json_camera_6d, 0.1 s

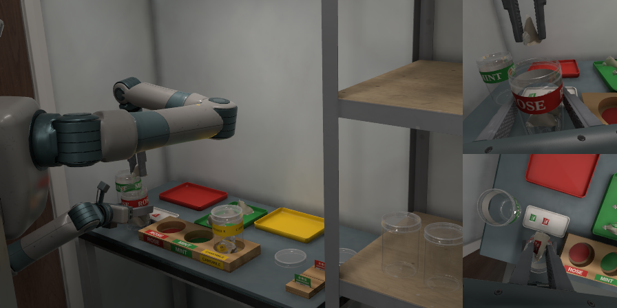R -288 53 2064, 7 93 36, 84 14 -52, 24. L -292 167 2084, 46 -4 89, 89 9 -45, 79. Base. Camera 871, -6 -95 -32
{"right": {"position": [-0.288, 0.053, 2.064], "rotation": [0.533, -0.334, 0.777, 0.843, 0.139, -0.519], "gripper": 0.024}, "left": {"position": [-0.292, 0.167, 2.084], "rotation": [0.066, -0.995, -0.076, 0.888, 0.094, -0.451], "gripper": 0.079}, "base": [0.000, 0.000, 0.000]}

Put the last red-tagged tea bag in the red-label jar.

{"right": {"position": [-0.304, 0.093, 2.041], "rotation": [0.536, -0.301, 0.789, 0.842, 0.127, -0.523], "gripper": 0.023}, "left": {"position": [-0.292, 0.168, 2.084], "rotation": [0.066, -0.995, -0.077, 0.888, 0.094, -0.451], "gripper": 0.065}, "base": [0.000, 0.000, 0.000]}
